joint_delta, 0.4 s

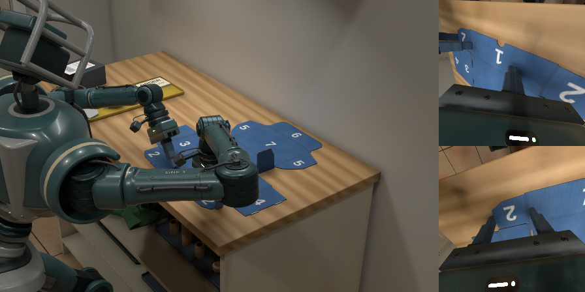R joints 95 43 -98 112 92 -82 71, 414 -147 14, 0 3 -100, 3 100 3, 72. L joints 60 41 -61 110 88 -73 59, 424 50 16, 0 -58 -82, 3 82 -58, 0. Torso joints 258. Base. Camera -378 -1295 964, 51 71 -50, 81 -58 0

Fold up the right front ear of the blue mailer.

R509500518500519498493498 L495495492494497499498501 B500500500
